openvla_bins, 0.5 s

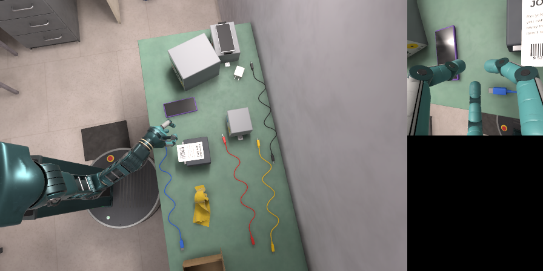R -143 -19 1171, 45 -24 86, -33 85 41, 33, tips 0 -25 152, 21 12 152, -22 12 153. Base. Camera 1253, 0 -19 -98

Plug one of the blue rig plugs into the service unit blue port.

95 168 143 157 111 68 57 128 128 128 128 128 128 128 128 128 128 128 128
